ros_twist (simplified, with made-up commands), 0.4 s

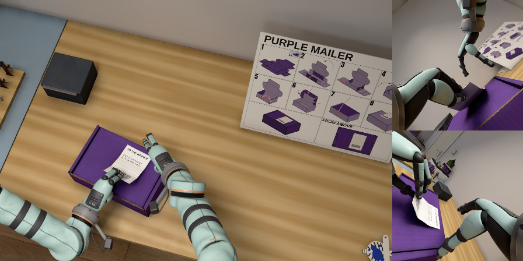R 605 -89 137, 24 29 -93, 59 72 38, 81, tips 13 -11 103, 17 88 105, 4 90 105. L 529 -22 123, 77 -5 -64, -64 4 -77, 0, tips 13 -34 104, 17 -41 105, 6 -41 105. Base. Camera 236 -365 1346, 36 16 -92, 38 -92 -1

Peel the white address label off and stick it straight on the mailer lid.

right_twist: {linear: {x: 0.000, y: 0.000, z: 0.000}, angular: {x: 0.00, y: 0.00, z: 0.00}}
right_gripper: {position: 0.081}
right_thumb: {thumb_x: 0.000, thumb_y: 0.000, thumb_z: 0.000}
right_index: {index_x: 0.000, index_y: 0.000, index_z: 0.000}
right_middle: {middle_x: 0.000, middle_y: 0.000, middle_z: 0.000}
left_twist: {linear: {x: -0.010, y: 0.002, z: -0.048}, angular: {x: 0.00, y: 0.00, z: 0.00}}
left_gripper: {position: 0.000}
left_thumb: {thumb_x: 0.000, thumb_y: 0.000, thumb_z: 0.000}
left_index: {index_x: 0.000, index_y: 0.000, index_z: 0.000}
left_middle: {middle_x: 0.000, middle_y: 0.000, middle_z: 0.000}
cmd_vel: {linear: {x: 0.000, y: 0.000}, angular: {z: 0.000}}
